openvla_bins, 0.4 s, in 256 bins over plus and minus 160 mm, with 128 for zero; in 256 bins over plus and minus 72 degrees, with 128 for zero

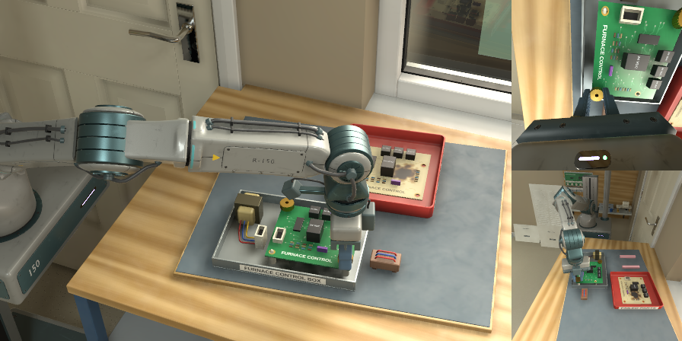R 149 142 1421, 6 74 67, 9 -67 74, 22. Base. Camera 1122, -5 -74 -67

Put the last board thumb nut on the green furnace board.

128 130 130 128 128 128 41 128 128 128
